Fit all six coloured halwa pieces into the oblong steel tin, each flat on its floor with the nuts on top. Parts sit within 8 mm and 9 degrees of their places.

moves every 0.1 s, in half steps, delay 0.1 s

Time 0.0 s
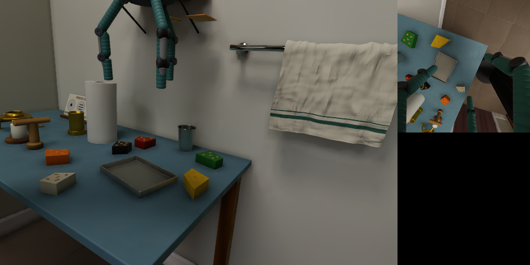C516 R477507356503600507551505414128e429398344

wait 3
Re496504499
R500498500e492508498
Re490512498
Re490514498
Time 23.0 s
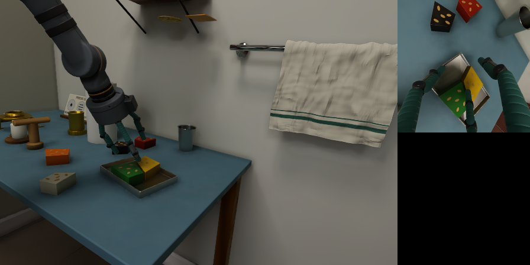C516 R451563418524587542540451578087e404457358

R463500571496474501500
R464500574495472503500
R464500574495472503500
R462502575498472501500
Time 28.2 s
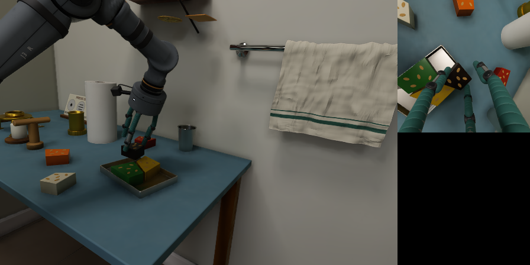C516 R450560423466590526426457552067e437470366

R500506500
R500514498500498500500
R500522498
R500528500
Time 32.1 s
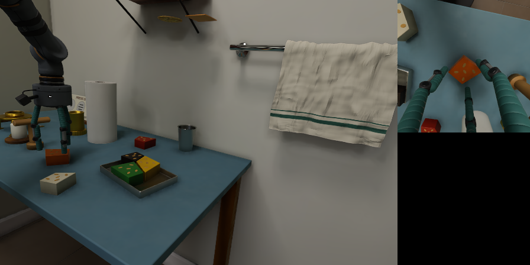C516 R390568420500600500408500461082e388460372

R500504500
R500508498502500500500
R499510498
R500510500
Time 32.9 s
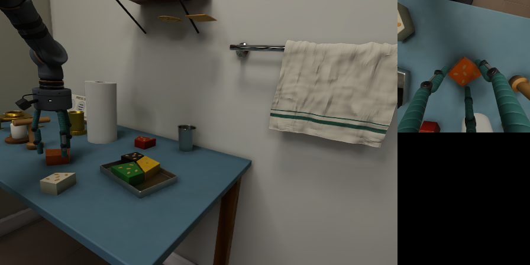C516 R390571420500600501408500461079e388461373

R500500500500500500484
hold
hold
hold
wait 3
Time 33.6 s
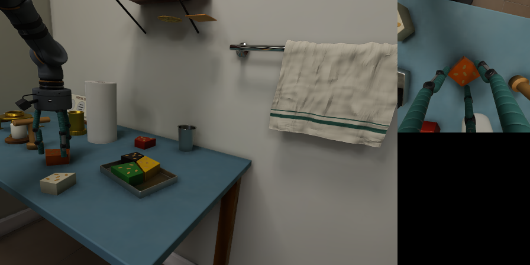C516 R390571420500600501408500461069e389461373

hold
hold
R500500500500500500493
R500500500500500500504
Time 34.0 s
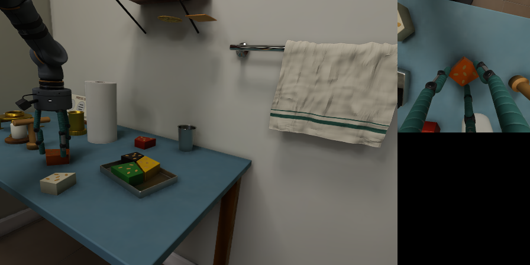C516 R390571420500600501408500461068e389461373

hold
hold
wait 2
R500492500
R500480500500502500500
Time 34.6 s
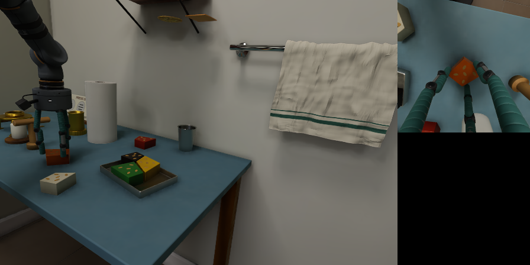C516 R390571420500600501408500461067e389461373

R507464497500510500500
R515452495500524500500
R534454494500552500500
R554464490500578500500
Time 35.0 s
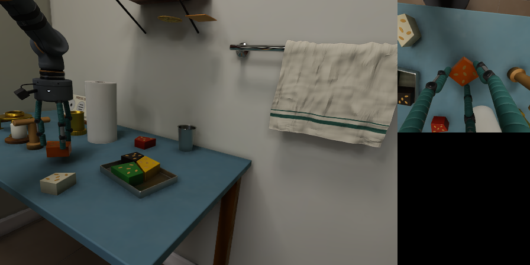C516 R394561419500600501402500482067e390458367

R564478488500592500500
R565490486500598500500
R567498487500600500500
R567500487500600500500
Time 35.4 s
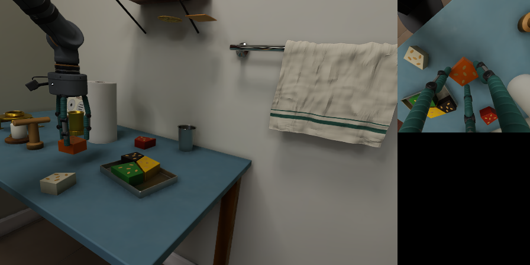C516 R408558416500600502415499552067e395458365

R567498487500602498500e512504501
R565498486500600498500e512504503
R565500486500598498500
R569500487500600500500
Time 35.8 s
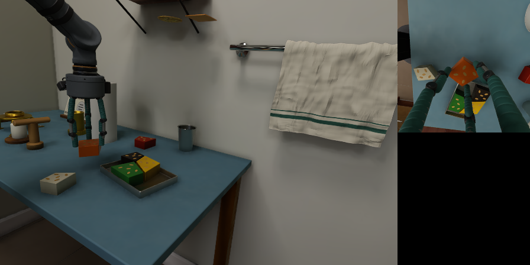C516 R423558413501600502476498597067e399459365

R567500487500600500500
R565502486498598500500
R556504488499586498500
R547504490500572498500
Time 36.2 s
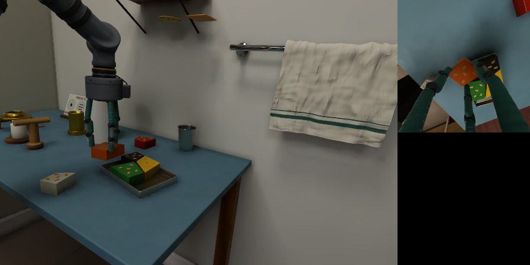C516 R437559410501600501547499588067e405461366

R532504493500548498500
R517502496500528498500
R506502499
R500500500500502500500
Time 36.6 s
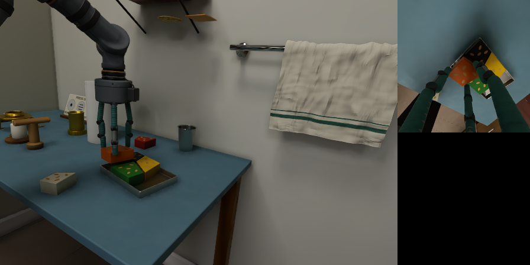C516 R442560409502600501568498574067e407461367

R500500500
hold
hold
hold
R500500500500502500500
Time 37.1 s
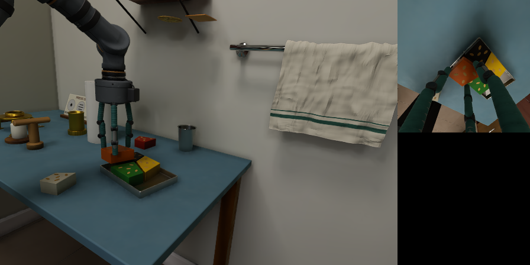C516 R442560409501600501567498574067e407462367

R501500502
R501502502498502501500
R502506500
R502514500
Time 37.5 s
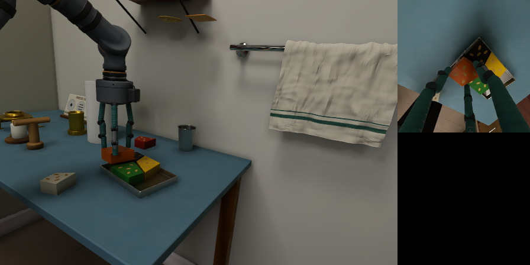C516 R442561409501600500569500573067e408462368

R502522500
R502526500
R502528500
R502524500
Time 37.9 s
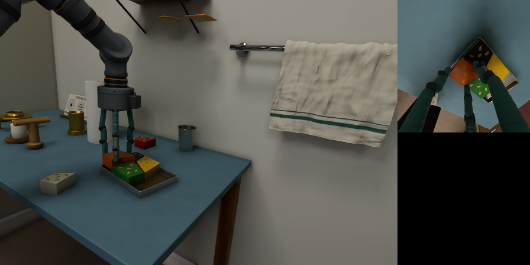C516 R443566409501600500569500573067e410464370

R500516500
R500508500
R500504500
hold
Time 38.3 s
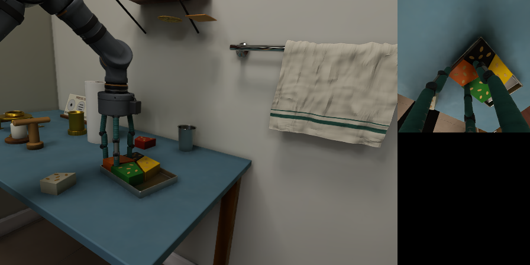C516 R443569409501600500569499573067e411465371

hold
R500502500500500500510
R500502500500500500505
hold
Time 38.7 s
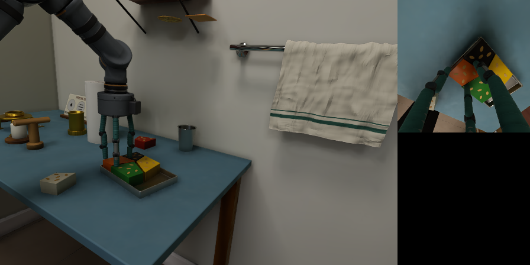C516 R443569409501600501569499573073e410464371

hold
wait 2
R500496500
R500488502
R500480510502498500500
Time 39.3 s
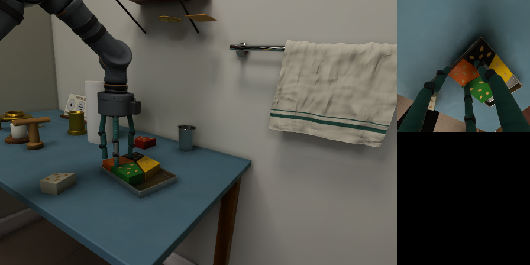C516 R443568409501600500569499573072e410464370

R500476525504496499500
R506480555511490496500
R510488582516486493523
R512496599518482492500
